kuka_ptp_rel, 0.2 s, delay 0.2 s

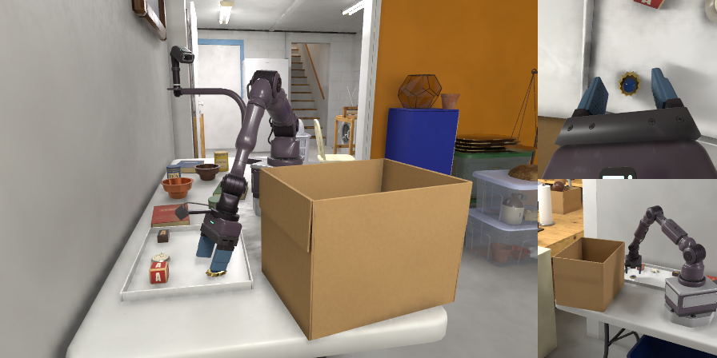R joints -22 59 -7 88 -24 19 -119, 498 116 45, 33 -12 -94, -34 -94 0, 68. Camera 1015 652 424, -79 -56 -24, -58 81 0

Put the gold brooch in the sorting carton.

PTP_REL {A1 0.00, A2 0.65, A3 -0.08, A4 -0.36, A5 -0.07, A6 -0.29, A7 0.16}
